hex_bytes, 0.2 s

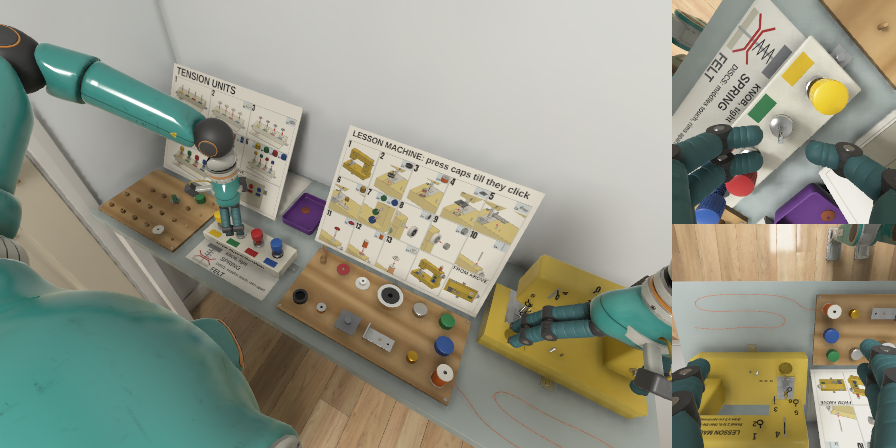R 339 411 142, 0 100 0, -90 0 44, 126, tips 0 -75 146, 12 74 147, -12 74 147. L -205 588 506, 0 100 0, -18 0 98, 32, tips 0 25 130, 12 -24 131, -12 -24 131. Base. Camera 656, 4 75 66, 100 -6 0

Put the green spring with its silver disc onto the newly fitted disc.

8008008008008008000008008008008008008008008008009298FB798800800800BA4800800800800800800800800800800800800
